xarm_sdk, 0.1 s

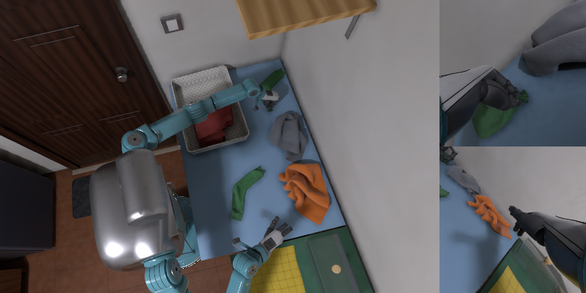R 520 -242 904, 36 10 -93, 89 24 38, 0, tips 64 96 80, 23 81 105, 5 85 111. L 751 364 816, 2 -1 -100, -100 7 -2, 0, tips 15 -36 125, 22 -49 125, 5 -49 125. Base. Camera 358 -256 2044, 5 37 -93, 95 -32 -7
right.set_servo_cartesian([519.6, -242.3, 903.5, 157.8, -0.1, 105.0])
right.set_gripper_position(0)
right.move_thumb(64.1, 95.9, 80.1)
right.move_index(23.5, 80.7, 105.0)
right.move_middle(4.5, 84.5, 111.3)
left.set_servo_cartesian([750.6, 363.8, 815.7, -178.7, -0.2, -93.9])
left.set_gripper_position(0)
left.move_thumb(15.0, -35.8, 125.3)
left.move_index(22.4, -49.4, 125.4)
left.move_middle(5.3, -49.0, 125.0)
base.move(0.0, 0.0, 0.0)

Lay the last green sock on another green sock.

right.set_servo_cartesian([519.9, -242.3, 903.4, 157.8, -0.1, 105.0])
right.move_index(23.5, 80.6, 104.9)
right.move_middle(4.5, 84.6, 111.3)
left.set_servo_cartesian([750.3, 363.7, 811.9, -178.8, -0.2, -93.9])
left.move_thumb(18.5, -66.4, 111.7)
left.move_index(18.1, -29.8, 115.5)
left.move_middle(5.1, -41.0, 120.5)
